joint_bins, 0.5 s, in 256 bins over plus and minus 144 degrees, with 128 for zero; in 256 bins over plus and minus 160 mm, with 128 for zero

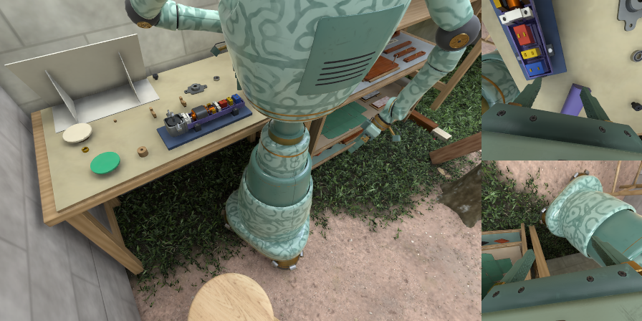R joints -31 40 -36 60 -53 27 -117, -23 -343 644, 11 44 -89, -53 78 32, 110. L joints 58 26 -103 111 77 -92 17, 277 76 873, 0 0 -100, 97 -24 0, 75. Torso joints 454. Base. Camera -528 355 1408, 60 -21 -77, -34 -94 -1

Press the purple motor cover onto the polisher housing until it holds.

128 128 128 128 128 128 128 255 126 112 130 107 129 131 119 175 128 128 128 128
